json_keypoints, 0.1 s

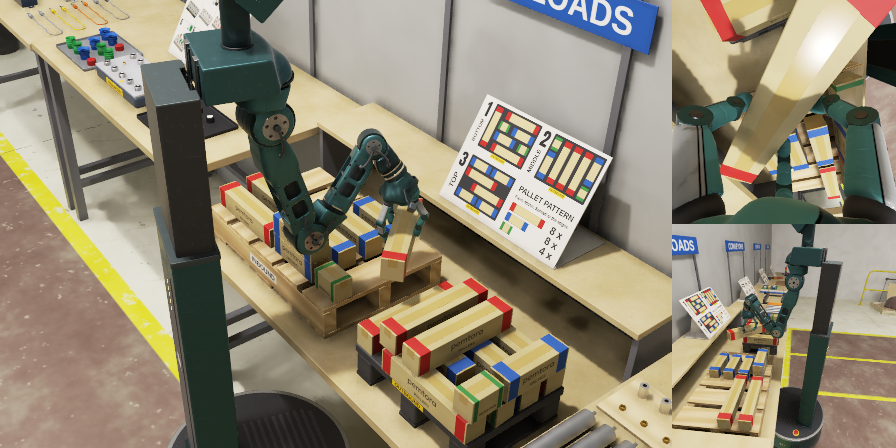R 403 8 293, -1 1 -100, -84 54 1, 69, tips 0 -49 153, 34 20 151, -35 20 151. Base. Camera -315 -1627 1520, 27 78 -56, 95 -33 -1
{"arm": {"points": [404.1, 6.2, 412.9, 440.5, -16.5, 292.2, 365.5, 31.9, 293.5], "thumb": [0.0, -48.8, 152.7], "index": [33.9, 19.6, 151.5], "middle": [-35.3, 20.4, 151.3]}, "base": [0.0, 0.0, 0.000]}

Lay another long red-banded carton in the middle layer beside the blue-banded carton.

{"arm": {"points": [413.9, -48.1, 420.8, 442.7, -70.9, 300.7, 384.5, -24.9, 300.9], "thumb": [0.0, -26.3, 148.4], "index": [26.9, 3.6, 148.5], "middle": [-32.3, 5.4, 149.3]}, "base": [0.0, 0.0, -0.001]}
